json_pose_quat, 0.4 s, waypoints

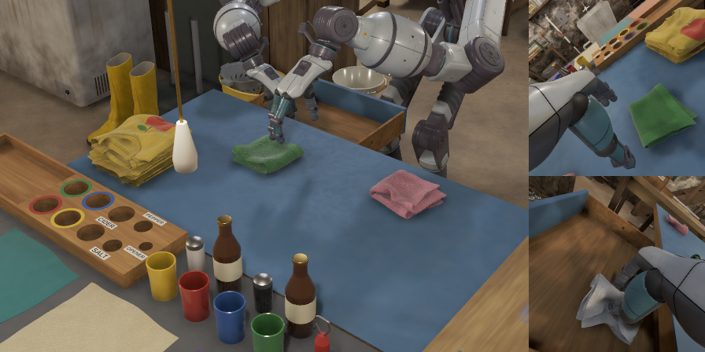R 736 -80 735, 0 1 -100, 2 100 1, 14, tips 22 43 152, 30 76 154, 6 77 154. L 985 177 917, 0 1 -100, -100 8 0, 110, tips 21 7 153, 30 -123 155, 6 -123 154. Base. Camera 2213 1158 1805, -63 -55 -55, -65 76 -3
{"right": {"position": [0.736, -0.080, 0.735], "rotation": [0.001, 0.009, 1.000, 0.006], "gripper": 0.014, "thumb": [0.022, 0.043, 0.152], "index": [0.030, 0.076, 0.154], "middle": [0.006, 0.077, 0.154]}, "left": {"position": [0.985, 0.177, 0.917], "rotation": [0.002, -0.678, 0.735, 0.003], "gripper": 0.110, "thumb": [0.021, 0.007, 0.153], "index": [0.030, -0.123, 0.155], "middle": [0.006, -0.123, 0.154]}, "base": [0.000, 0.000, 0.000]}

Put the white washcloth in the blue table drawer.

{"right": {"position": [0.736, -0.080, 0.730], "gripper": 0.000, "thumb": [0.025, 0.065, 0.144], "index": [0.029, 0.061, 0.149], "middle": [0.007, 0.069, 0.151]}, "left": {"thumb": [0.022, 0.007, 0.154], "index": [0.030, -0.122, 0.155]}}
